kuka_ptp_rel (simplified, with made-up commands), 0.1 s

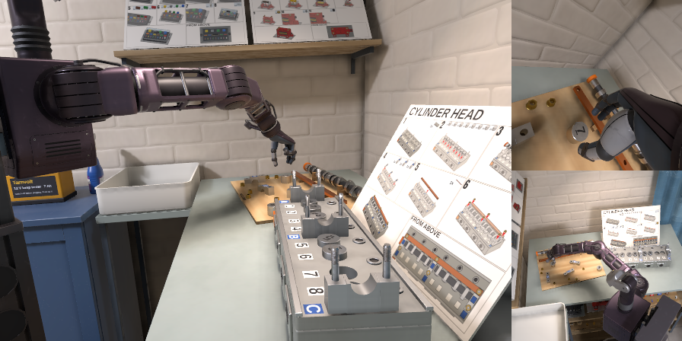R joints 93 20 -113 54 72 -52 63, 698 -147 84, 0 0 -100, 97 -26 0, 45, tips 13 11 105, 20 68 105, 5 68 105, -8 34 55, -18 32 50. Torso joints 633. Base. Camera -203 -811 294, 74 64 -21, 65 -76 -5

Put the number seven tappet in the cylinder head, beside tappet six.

PTP_REL {A1 -0.69, A2 -0.47, A3 0.20, A4 -1.44, A5 0.20, A6 0.50, A7 -0.82}
